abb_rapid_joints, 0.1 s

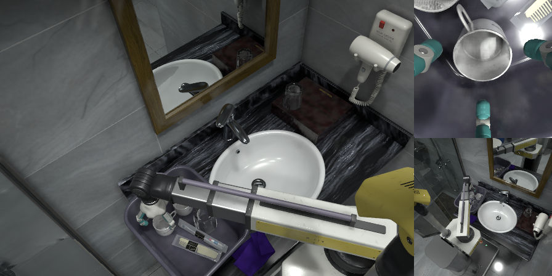R joints -35 90 90 0 -90 -97, 556 357 97, -1 0 -100, -66 75 1, 91, tips 0 -54 147, 46 27 147, -46 27 147. Torso joints 696. Camera -29 465 1256, 52 -31 -80, -61 -78 -9
MoveAbsJ [-35.1,90.0,90.0,0.4,-90.1,-96.6], vmax, fine, tool0;
g_MoveTo 91.4;
Set_thumb [0.0,-53.9,146.9];
Set_index [46.5,26.7,146.6];
Set_middle [-46.5,26.8,146.8];
Set_torso [695.7];

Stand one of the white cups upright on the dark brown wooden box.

Set_thumb [0.0,-53.7,146.9];
Set_index [46.3,27.5,146.8];
Set_middle [-46.5,26.6,146.9];
Set_torso [676.4];
